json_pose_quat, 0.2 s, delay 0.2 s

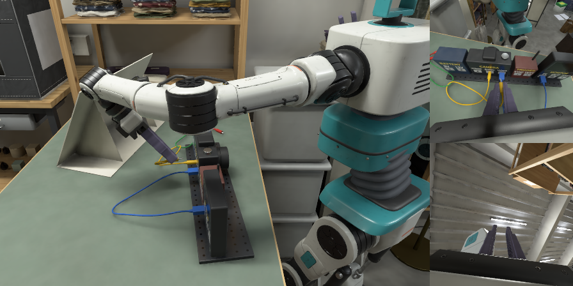R 285 -132 406, 16 36 92, 62 69 -38, 26. L 282 509 103, -29 -53 -80, -95 26 17, 10. Base. Camera -362 783 549, 73 -47 -51, -54 -84 1
{"right": {"position": [0.285, -0.132, 0.406], "rotation": [0.920, -0.200, 0.011, -0.338], "gripper": 0.026}, "left": {"position": [0.282, 0.509, 0.103], "rotation": [0.294, 0.598, -0.736, 0.121], "gripper": 0.010}, "base": [0.000, 0.000, 0.000]}

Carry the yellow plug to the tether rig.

{"right": {"position": [0.285, -0.131, 0.406]}, "left": {"position": [0.221, 0.521, 0.067], "rotation": [0.312, 0.539, -0.777, 0.087], "gripper": 0.000}}
